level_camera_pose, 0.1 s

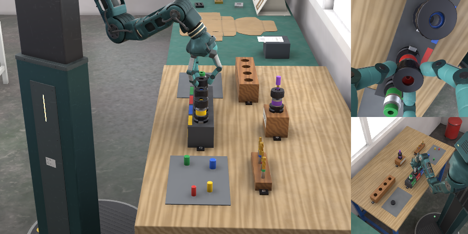R 78 705 1792, -1 100 1, -98 -1 18, 37, tips 0 -28 151, 22 13 151, -23 13 151. Base. Camera 849, 0 42 91, 100 1 0
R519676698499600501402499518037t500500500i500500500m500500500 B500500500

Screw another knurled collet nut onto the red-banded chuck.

R520676698500600500406500535023t500501500i498499499m503498498
